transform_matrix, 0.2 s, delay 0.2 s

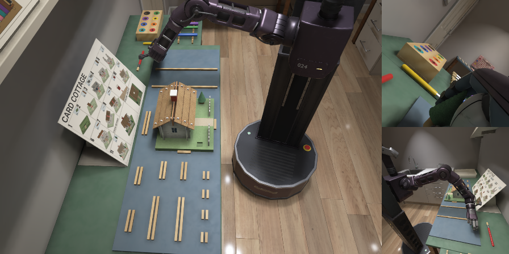R 69 -684 54, -38 -19 -91, -85 -32 42, 22, tips 13 21 104, 20 55 106, 5 55 105, -8 34 48, -18 34 43. Base. Camera 1024 -124 877, -55 -24 -80, -35 94 -5
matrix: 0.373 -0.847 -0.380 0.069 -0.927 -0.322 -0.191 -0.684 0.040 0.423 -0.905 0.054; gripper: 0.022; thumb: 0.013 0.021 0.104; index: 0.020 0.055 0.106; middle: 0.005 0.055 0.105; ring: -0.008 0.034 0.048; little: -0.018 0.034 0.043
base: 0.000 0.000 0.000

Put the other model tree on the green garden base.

matrix: 0.277 -0.872 -0.403 0.038 -0.960 -0.233 -0.156 -0.651 0.042 0.430 -0.902 0.113; gripper: 0.007; thumb: 0.015 0.039 0.099; index: 0.019 0.044 0.102; middle: 0.004 0.047 0.102; ring: -0.008 0.035 0.047; little: -0.018 0.035 0.042
